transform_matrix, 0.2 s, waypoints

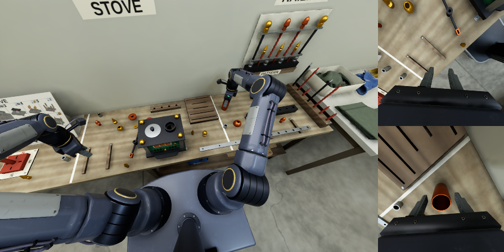R 610 -406 77, 0 0 -100, 83 -56 0, 68. L 341 411 201, 1 0 -100, -78 -63 -1, 36. Base. Camera 41 -14 758, 52 -11 -85, -20 -98 0
right matrix: 0.562 0.827 0.002 0.610 0.827 -0.562 -0.001 -0.406 0.001 0.002 -1.000 0.077; gripper: 0.068
left matrix: 0.628 -0.778 0.007 0.341 -0.778 -0.628 0.002 0.411 0.002 -0.007 -1.000 0.201; gripper: 0.036
base: 0.000 0.000 0.000

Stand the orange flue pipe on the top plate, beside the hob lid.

right matrix: 0.557 0.831 -0.001 0.609 0.831 -0.557 0.006 -0.407 0.004 -0.004 -1.000 0.072
base: 0.000 0.000 -0.001
